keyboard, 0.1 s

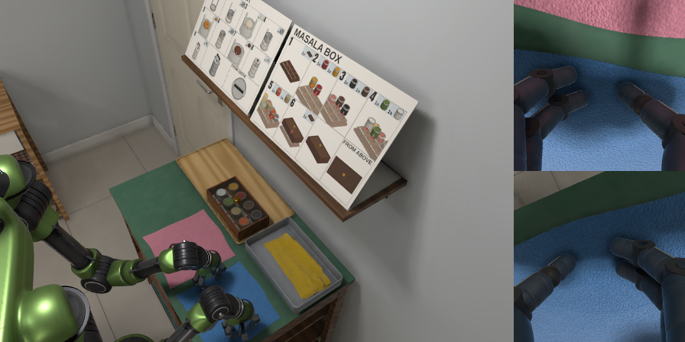R -58 1325 556, -2 100 -1, -95 -2 -31, 33, tips 0 -30 146, 12 18 147, -12 22 147. L -166 1325 728, -1 100 -1, 82 1 58, 30, tips 0 25 146, 12 -28 146, -12 -16 147. Base. Camera 1343, 0 72 69, 100 0 0

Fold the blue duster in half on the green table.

R> x16 index 0 -1 0 L> f1 x17 thumb 0 -1 0 middle 0 1 0
